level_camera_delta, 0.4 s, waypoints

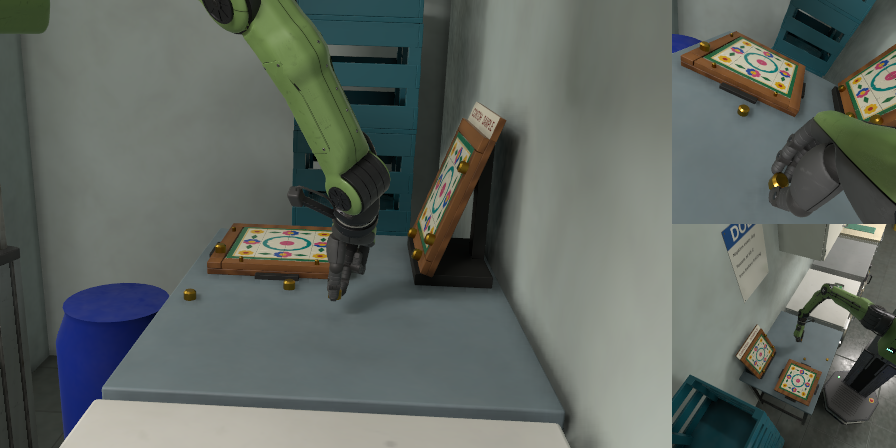R 13 391 1001, -14 99 0, 17 2 98, 13, tips 15 32 124, 24 60 126, 7 60 125, -10 42 57. Base. Camera 1283, 1 27 96, 100 -3 0

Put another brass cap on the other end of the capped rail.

R474495596500507498488t501513496i498493498m500493497r500501499 B500500500
